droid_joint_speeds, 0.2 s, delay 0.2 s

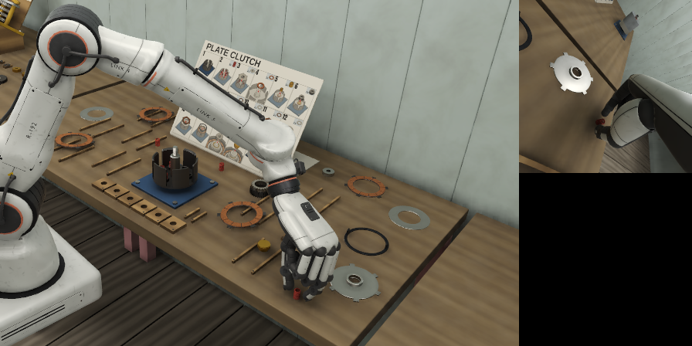R joints 38 18 107 -67 58 58, 424 -453 28, -27 -4 -96, 11 -99 1, 11, tips 21 44 176, 22 90 178, 9 62 105, -14 57 94, -30 55 85. Torso joints 391. Base. Camera -289 -957 802, 64 57 -51, 70 -71 7

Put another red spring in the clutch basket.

[0.00, -0.01, 0.02, 0.00, 0.00, 0.00, 0.97, 0.000, 0.009, 0.000, 0.000, -0.013, 0.000, -0.005, -0.001, 0.008, 0.000, 0.005, -0.001, 0.003, 0.000, 0.000, 0.000, 0.000, 0.000, 0.00]
